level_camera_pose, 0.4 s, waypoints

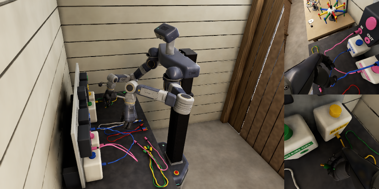R -267 935 1404, 17 84 -52, -60 51 62, 8, tips 14 34 124, 24 57 126, 5 57 125, -10 42 56, -22 42 51. L -99 757 941, -37 89 28, -34 -41 85, 24, tips 15 -27 124, 24 -66 125, 6 -66 125, -10 -40 66, -21 -39 59. Base. Camera 1014, 1 51 86, 100 -2 0
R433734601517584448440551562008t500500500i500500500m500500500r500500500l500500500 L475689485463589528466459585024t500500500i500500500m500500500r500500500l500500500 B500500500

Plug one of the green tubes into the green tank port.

R433736592495578438473559576000t503522492i497488495m500491496l501499501 Lt500499500i500501500l500500499
